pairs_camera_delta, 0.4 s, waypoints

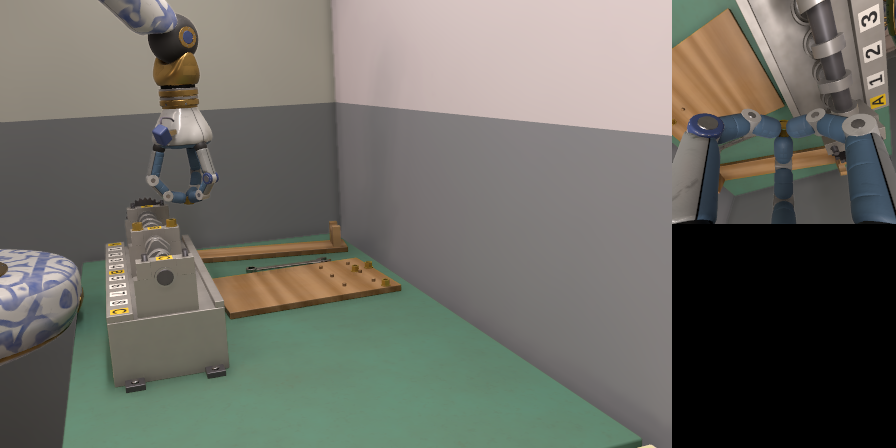R -233 -35 1096, 5 97 22, -81 -9 58, 7, tips 0 -12 132, 10 6 132, -10 5 132. Base. Camera 353, -4 -97 -22

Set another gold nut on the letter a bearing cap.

position x=-41 y=-10 z=+10 rotation rx=-1.6 ry=-30.4 rz=-6.5 grip=-7 thumb thumb_x=+0 thumb_y=+3 thumb_z=-2 index index_x=-5 index_y=-3 index_z=-4 middle middle_x=+4 middle_y=-2 middle_z=-3
